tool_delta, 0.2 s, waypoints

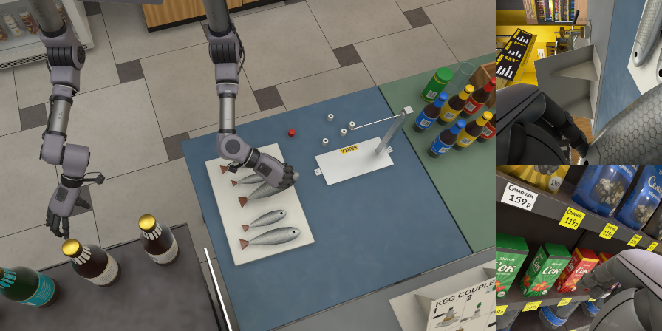R -504 1295 406, -2 98 -21, -43 -20 -88, 96, tips 15 -12 123, 26 105 124, 5 106 125, -16 106 122, -40 102 103. L 176 1217 532, 78 57 25, -43 22 88, 5, tips 13 -31 124, 21 -59 125, 5 -45 63, -12 -42 56, -27 -39 52. Base. Camera 1340, 3 91 42, 100 -3 0

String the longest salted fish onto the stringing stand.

R500500500t500500500 L465491496505481501495t505473489i498526487m500500499r500500500l500499499 B500500500
